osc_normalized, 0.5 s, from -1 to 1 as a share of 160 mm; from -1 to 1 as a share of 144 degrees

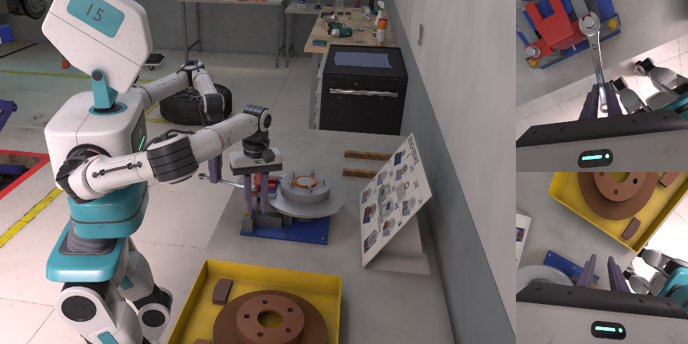R 463 -152 213, 0 0 -100, -98 -17 0, 28. L 344 160 139, -1 -3 -100, -48 -88 3, 16. Base. Camera 409 -1257 909, 5 88 -47, 100 -5 0

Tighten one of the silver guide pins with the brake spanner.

[0.000, 0.000, 0.000, 0.000, 0.000, 0.000, 0.56, 0.343, 0.303, -0.001, 0.000, 0.002, -0.213, 0.99, 0.000, 0.000, 0.000]
